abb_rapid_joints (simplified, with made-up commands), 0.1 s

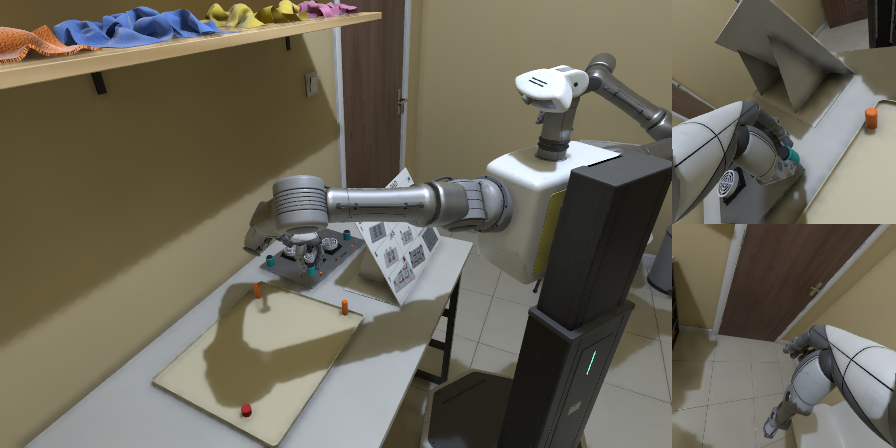R joints -14 85 51 127 90 -91 31, 427 -522 362, 0 0 -100, 100 0 0, 104, tips 9 -10 133, 25 112 135, 7 113 135, -11 113 131. L joints 52 105 -90 98 -29 54 71, 420 486 95, -1 -1 -100, -19 98 -1, 19, tips 16 -33 134, 26 -67 135, 7 -68 135, -11 -47 60. Torso joints 662. Base. Camera -539 856 819, 78 -38 -49, -46 -89 -5
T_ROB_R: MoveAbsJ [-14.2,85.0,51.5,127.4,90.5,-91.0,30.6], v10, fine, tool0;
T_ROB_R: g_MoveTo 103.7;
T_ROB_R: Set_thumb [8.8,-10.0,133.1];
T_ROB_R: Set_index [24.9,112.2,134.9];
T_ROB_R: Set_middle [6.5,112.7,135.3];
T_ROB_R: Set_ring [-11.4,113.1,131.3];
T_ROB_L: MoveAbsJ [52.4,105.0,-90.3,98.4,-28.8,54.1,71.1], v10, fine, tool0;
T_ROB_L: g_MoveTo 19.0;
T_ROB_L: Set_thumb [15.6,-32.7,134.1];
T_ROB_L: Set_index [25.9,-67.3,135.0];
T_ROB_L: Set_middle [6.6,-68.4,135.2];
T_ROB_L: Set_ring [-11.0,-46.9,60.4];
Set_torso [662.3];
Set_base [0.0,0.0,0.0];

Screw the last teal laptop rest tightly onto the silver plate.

T_ROB_R: MoveAbsJ [-14.2,85.0,51.6,127.5,90.5,-91.1,30.6], v10, fine, tool0;
T_ROB_L: MoveAbsJ [54.1,97.9,-88.7,89.3,-30.7,58.6,71.7], v400, fine, tool0;
T_ROB_L: g_MoveTo 4.2;
T_ROB_L: Set_thumb [16.7,-48.7,128.8];
T_ROB_L: Set_index [24.4,-59.0,132.4];
T_ROB_L: Set_middle [6.4,-59.9,132.1];
T_ROB_L: Set_ring [-11.0,-47.0,60.4];
Set_base [0.1,0.1,0.0];
